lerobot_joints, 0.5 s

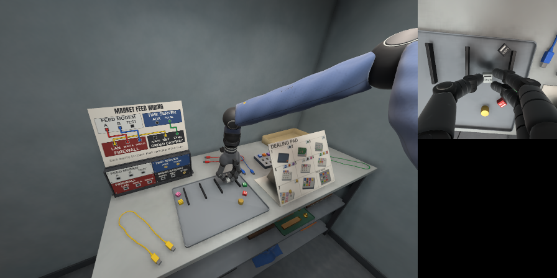R joints 120 18 -125 107 -58 20 -125, 726 -25 55, 0 1 -100, 51 -86 -1, 15, tips 0 -19 176, 15 19 178, -15 18 178. Torso joints 550. Base. Camera 148 8 595, 88 11 -46, 12 -99 0
{"j1.pos": 119.8, "j2.pos": 18.1, "j3.pos": -124.7, "j4.pos": 107.3, "j5.pos": -57.9, "j6.pos": 19.8, "j7.pos": -124.6, "grip.pos": 10, "thumb_x.pos": 0.0, "thumb_y.pos": -19.3, "thumb_z.pos": 176.0, "index_x.pos": 15.2, "index_y.pos": 18.8, "index_z.pos": 178.0, "middle_x.pos": -15.2, "middle_y.pos": 18.4, "middle_z.pos": 177.6, "t1.pos": 550.0, "forward.pos": 0.0, "left.pos": 0.0, "turn_left.pos": 0.0}

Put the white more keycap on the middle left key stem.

{"j1.pos": 119.7, "j2.pos": 21.7, "j3.pos": -122.7, "j4.pos": 102.1, "j5.pos": -63.8, "j6.pos": 21.9, "j7.pos": -97.0, "grip.pos": 0, "thumb_x.pos": 0.0, "thumb_y.pos": -15.6, "thumb_z.pos": 174.7, "index_x.pos": 15.2, "index_y.pos": 15.8, "index_z.pos": 177.0, "middle_x.pos": -15.2, "middle_y.pos": 15.3, "middle_z.pos": 176.8, "t1.pos": 550.1, "forward.pos": 0.0, "left.pos": 0.1, "turn_left.pos": 0.0}
